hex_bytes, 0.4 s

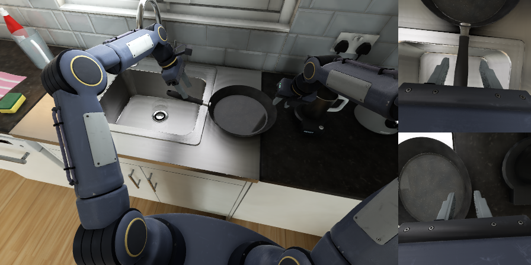R 302 509 499, -6 92 38, 97 14 -19, 34. L -50 521 583, 43 90 -9, -19 -1 -98, 56. Camera 630, 0 81 58, 100 0 0

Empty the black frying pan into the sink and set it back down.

76B84E9F5800800800B1581C7FDA038008008007DA
